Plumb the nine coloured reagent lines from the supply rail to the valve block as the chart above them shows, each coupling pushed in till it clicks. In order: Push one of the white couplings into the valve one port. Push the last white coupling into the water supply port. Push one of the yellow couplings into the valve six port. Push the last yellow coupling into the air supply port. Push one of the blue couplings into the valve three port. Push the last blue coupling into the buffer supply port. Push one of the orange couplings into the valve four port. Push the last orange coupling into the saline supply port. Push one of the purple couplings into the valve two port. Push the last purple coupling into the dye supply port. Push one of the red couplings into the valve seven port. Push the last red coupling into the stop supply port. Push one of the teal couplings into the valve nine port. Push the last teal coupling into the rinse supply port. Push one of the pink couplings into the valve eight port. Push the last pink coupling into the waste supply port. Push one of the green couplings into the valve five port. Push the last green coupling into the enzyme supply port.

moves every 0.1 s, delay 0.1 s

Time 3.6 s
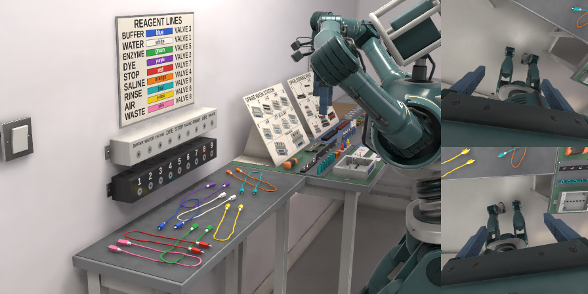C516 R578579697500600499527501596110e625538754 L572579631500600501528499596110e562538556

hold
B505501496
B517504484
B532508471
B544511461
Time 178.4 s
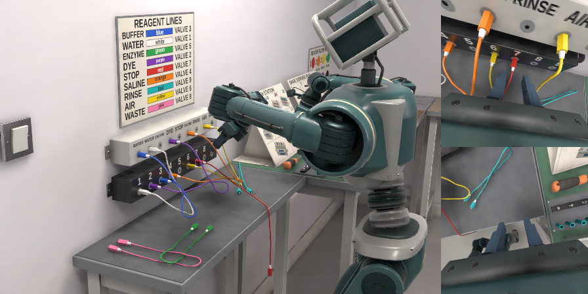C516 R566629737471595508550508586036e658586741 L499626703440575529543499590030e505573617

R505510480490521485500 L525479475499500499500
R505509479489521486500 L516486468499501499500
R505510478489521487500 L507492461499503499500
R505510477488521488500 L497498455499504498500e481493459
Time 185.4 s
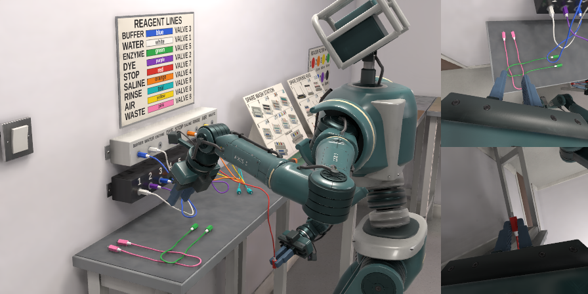C516 R545711667429539441564500423013e641647715 L476623571460582541572500569030e551592496

R524461509502496498500
R525458510502495497500
R523457510503492496500
R519456511505490496500
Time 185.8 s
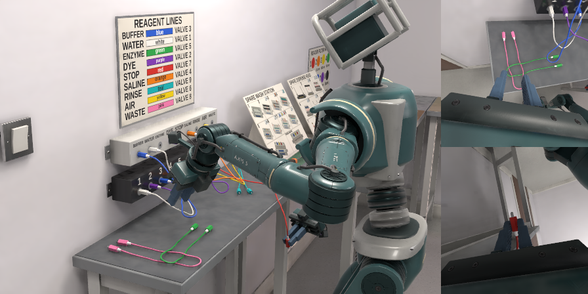C516 R556694671435544438569500427013e648630730 L476623571460582541572500569030e551592496

R514457510507487495500e488446533
R510459508508486494500e490454523
R507458508509484493500
R505455509511481492500
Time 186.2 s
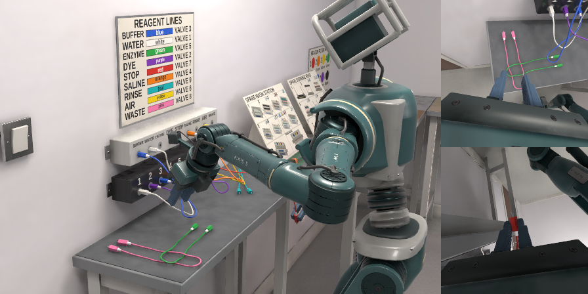C516 R562675675452556433582502443013e644607744 L476623571460582541572500569030e551592496

R502454509513480492500
R499453508514481493500
R496452506513482495500
R492452505513482496500
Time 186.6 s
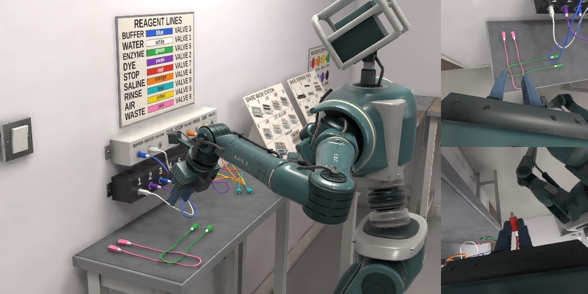C516 R562651680481576437596502472013e639598748 L476623571460582541572500569030e551592496

R488454502513481497500
R483457499514481499500
R477461495515480500500e424508501
R472464492515479501500
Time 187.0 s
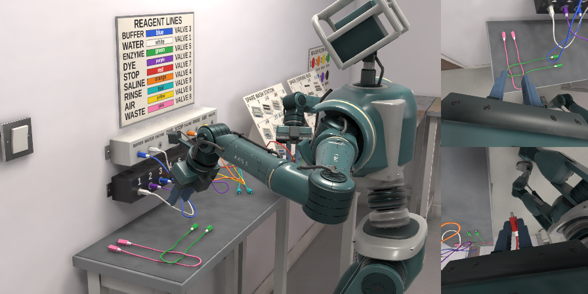C516 R557634680496587451600503497013e622603750 L476623571460582541572500569030e551592496

R469467491516479503500
R468469490516479504500e428475483
R467470490516478504500e439456481
R465470490516478505500e450446479
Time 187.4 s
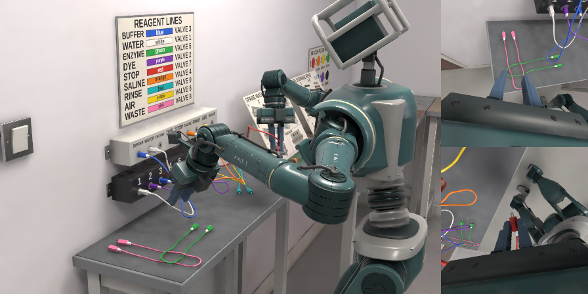C516 R543619676505596474595503531013e587598745 L476623571460582541572500569030e551592496

R462472491515479507500e462442476
R459474492514479509500e472445475
R455475493513479510500e478450472
R452476494513478512500e480463472
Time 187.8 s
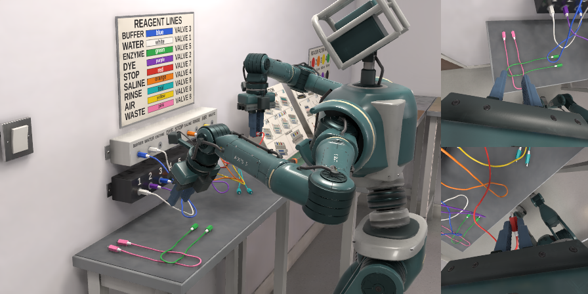C516 R526607672499600498579502561013e569574734 L476623571460582541572500569030e551592496

R451479495512479512500e481479474
R450482496510480512500e484487477
R451489501509482511500
R454496506507484510500
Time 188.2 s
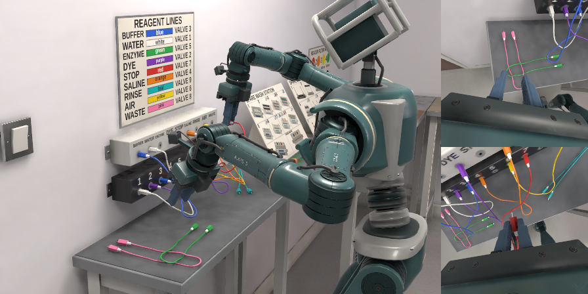C516 R504598670481597513556500583013e561561722 L476623571460582541572500569030e551592496

R459505509505488508500
R465514512503492506500
R471521512501495504500
R477526510
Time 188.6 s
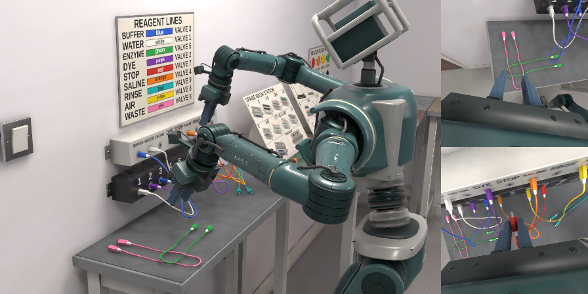C516 R487601674469594516542499591013e557563718 L476623571460582541572500569030e551592496

R482526508500499501500
R486522507
R490517506
R493511504
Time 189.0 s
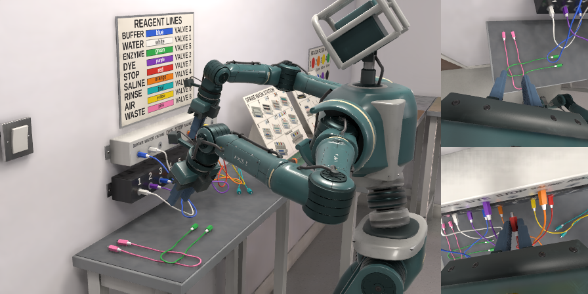C516 R479612677468593516541499591013e554570717 L476623571460582541572500569030e551592496

R496506502
hold
hold
hold
R498499503500500501500
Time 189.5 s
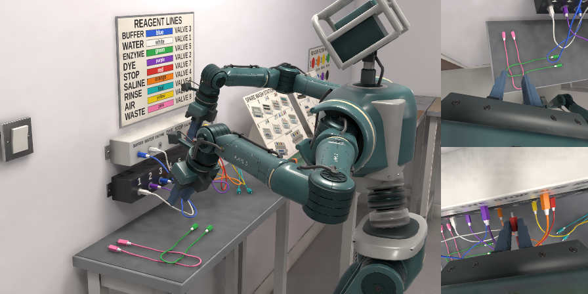C516 R478614678467593516541499591013e554572717 L476623571460582541572500569030e551592496

R495499506
R493500507500501501500
R492500506
R492500504
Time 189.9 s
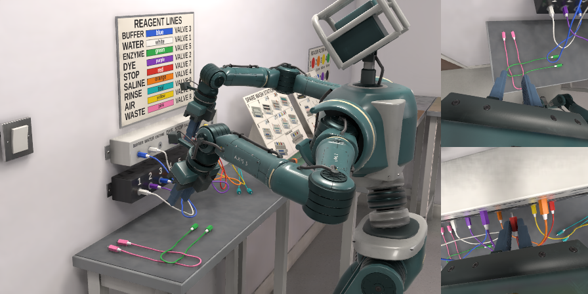C516 R476614680466593516542500591013e554572717 L476623571460582541572500569030e551592496

R493500503
R493500504
R492499504
R491498504
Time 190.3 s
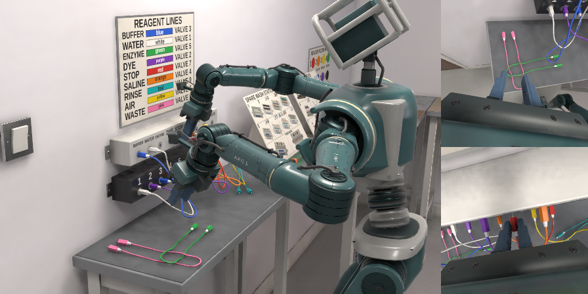C516 R473614682467593516542499591013e553572716 L476623571460582541572500569030e551592496

R490498504
hold
hold
hold
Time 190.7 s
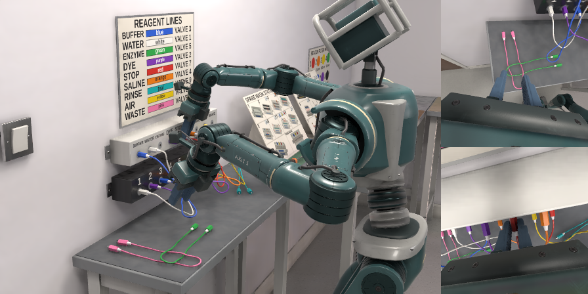C516 R472614683468594515542499591013e552573714 L476623571460582541572500569030e551592496

hold
R498499500
R501499499
hold
hold
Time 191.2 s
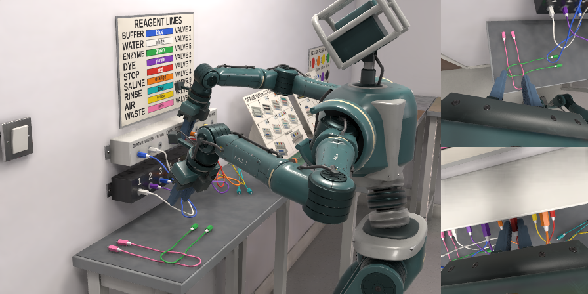C516 R472614683467593516542499591013e552573715 L476623571460582541572500569030e551592496

R501498498
hold
R500500500
hold
hold
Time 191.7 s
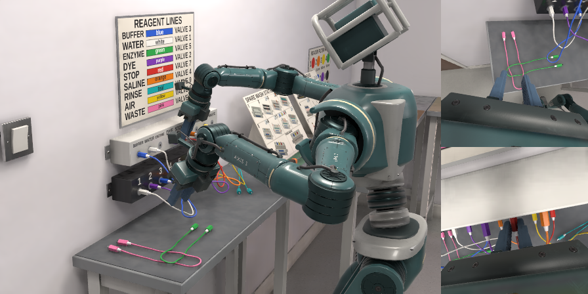C516 R472614683466593516542500591013e553573715 L476623571460582541572500569030e551592496

hold
R501500500500500500520
hold
hold
hold
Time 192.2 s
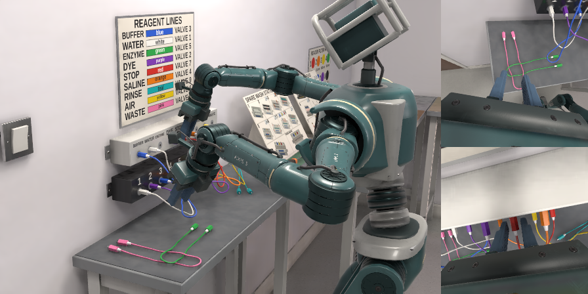C516 R472614683466593516542500591029e553573716 L476623571460582541572500569030e551592496

hold
R501497499
R504494497
R509490495
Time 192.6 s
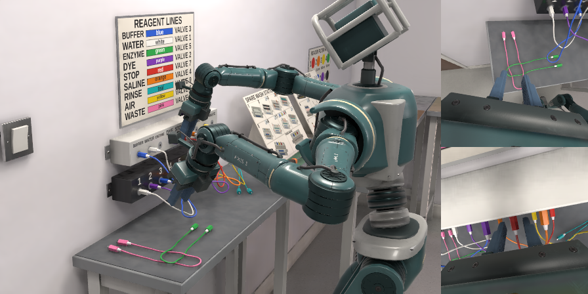C516 R472613682466593516542500591033e553573716 L476623571460582541572500569030e551592496

R513487494
R518486493500498500500
R523487491500496501500
R526494495501492501500
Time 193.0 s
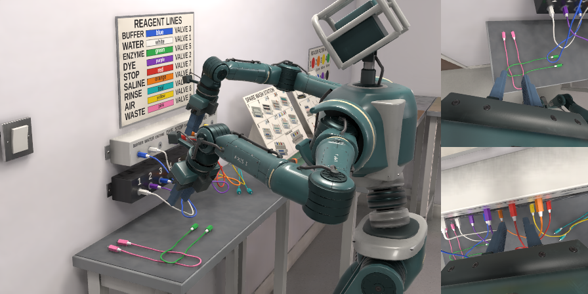C516 R479608679465593515540500592033e555570718 L476623571460582541572500569030e551592496

R527502499501487502500
R526510504500481503500
R524516509501476504500e530514533
R523519512501474505500e535516533
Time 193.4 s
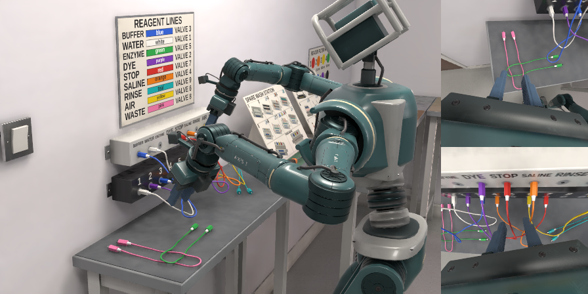C516 R491609680458591507517500599033e563572728 L476623571460582541572500569030e551592496

R523520512500474505500e538518531
R523520512499474505500
R523520512498473505500
R523520512498473505500
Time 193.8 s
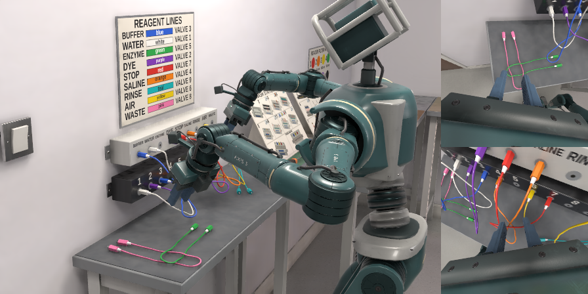C516 R501618685451587488477500597033e580580742 L476623571460582541572500569030e551592496

R523520512498474505500
R523520512498474505500
R523520512497473504500
R523520512496473504500
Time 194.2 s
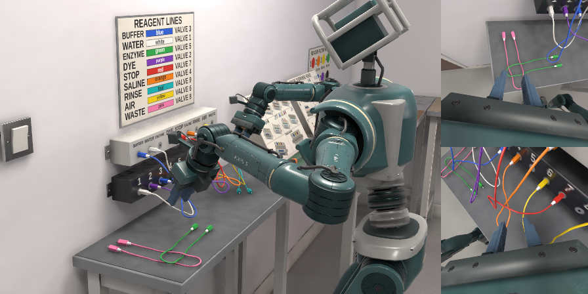C516 R511627691454582465440500580033e598589750 L476623571460582541572500569030e551592496

R523520513496473504500
R523520513496473503500
R523520512496473503500
R523520512495473503500
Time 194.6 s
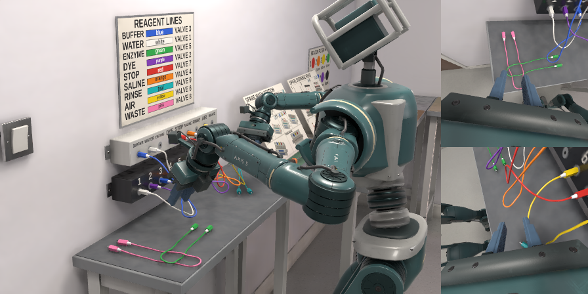C516 R522636697469576444413501549033e610595751 L476623571460582541572500569030e551592496

R523520512495474502500
R521522512496475501500
R519523510496477501500e492508498
R515523508496482500500e493506498
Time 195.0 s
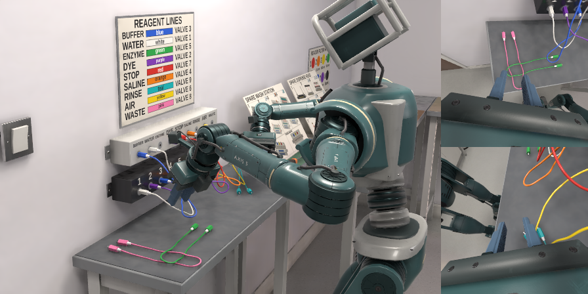C516 R531645702491571430401500512033e611600751 L476623571460582541572500569030e551592496

R511522506498488500500
R506519503499493500500
R503514501500497500500
R501508500
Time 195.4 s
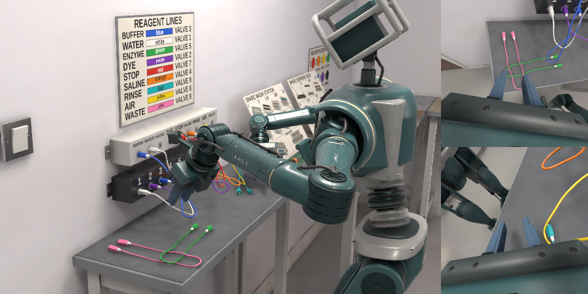C516 R535654704503568427400500496033e608603750 L476623571460582541572500569030e551592496

hold
hold
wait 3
R499500501
hold
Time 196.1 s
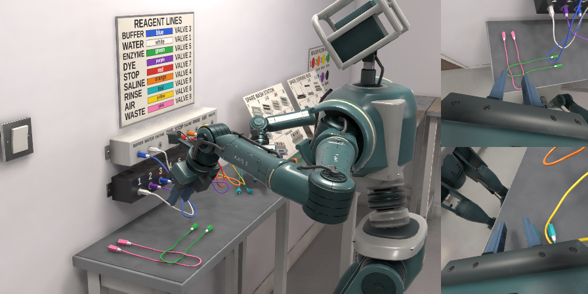C516 R536656704503568427400500496033e608604749 L476623571460582541572500569030e551592496

hold
hold
R495503502
R490507504500501500500
R486512506500502500500
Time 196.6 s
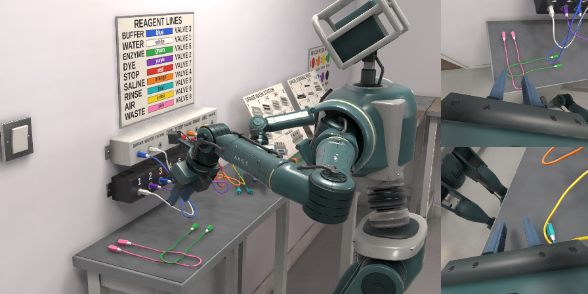C516 R534656705503568427400500496033e607604749 L476623571460582541572500569030e551592496

R483515507500503500500
R484516507
R488515505500501500500
R493511503
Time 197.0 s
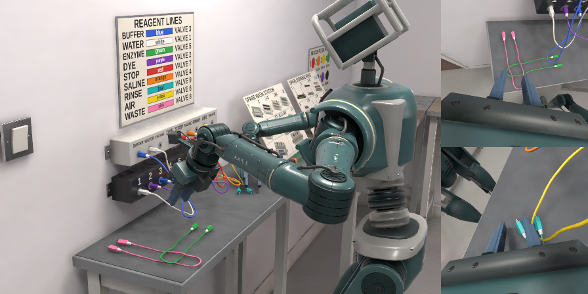C516 R528662708501568427400500499033e601608747 L476623571460582541572500569030e551592496

R496507502
R498504501
hold
hold
